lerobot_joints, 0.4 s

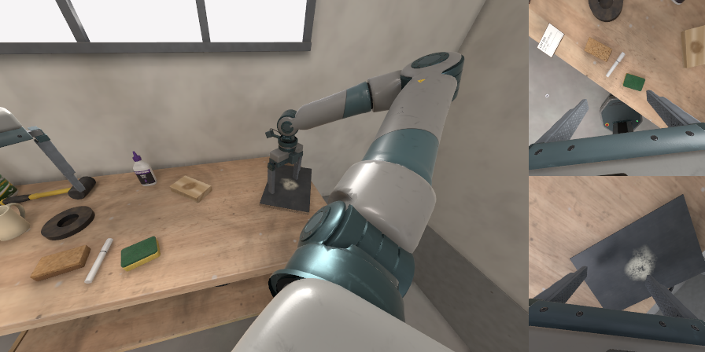R joints 26 114 -45 122 100 -65 34, 335 -597 69, 0 -1 -100, -31 -95 1, 128. L joints 114 9 -91 78 -67 98 -109, 602 -33 290, 0 0 -100, 0 -100 0, 128. Torso joints 685. Camera 101 -76 543, 42 -67 -61, -84 -54 0
{"right_j1.pos": 25.6, "right_j2.pos": 113.8, "right_j3.pos": -44.7, "right_j4.pos": 121.6, "right_j5.pos": 99.6, "right_j6.pos": -64.7, "right_j7.pos": 33.6, "right_grip.pos": 100, "left_j1.pos": 114.0, "left_j2.pos": 8.9, "left_j3.pos": -90.7, "left_j4.pos": 78.3, "left_j5.pos": -67.2, "left_j6.pos": 97.6, "left_j7.pos": -109.2, "left_grip.pos": 100, "t1.pos": 684.8}

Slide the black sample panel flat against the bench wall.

{"right_j1.pos": 28.0, "right_j2.pos": 123.3, "right_j3.pos": -58.2, "right_j4.pos": 136.3, "right_j5.pos": 94.0, "right_j6.pos": -52.1, "right_j7.pos": 59.1, "right_grip.pos": 100, "left_j1.pos": 114.0, "left_j2.pos": 8.9, "left_j3.pos": -90.7, "left_j4.pos": 78.3, "left_j5.pos": -67.3, "left_j6.pos": 97.6, "left_j7.pos": -109.2, "left_grip.pos": 100, "t1.pos": 684.7}
